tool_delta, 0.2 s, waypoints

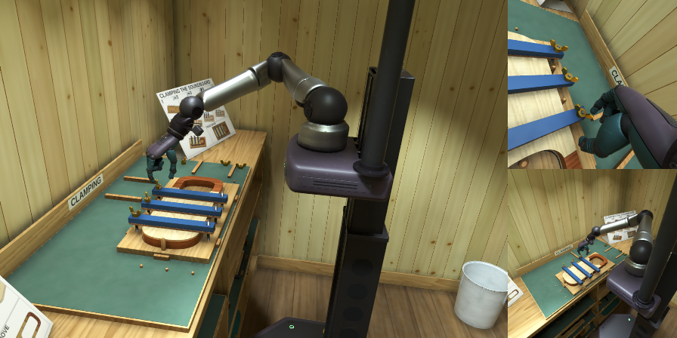R -266 536 1114, 0 100 0, -83 0 -55, 28, tips 15 16 124, 15 76 126, 6 43 74, -10 40 66, -21 39 59. Base. Camera 647, 2 41 91, 100 -5 0

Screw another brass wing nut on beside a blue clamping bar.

R485490486500500506496t500505500i501502500m500500500r500500500l500500499 B500500500
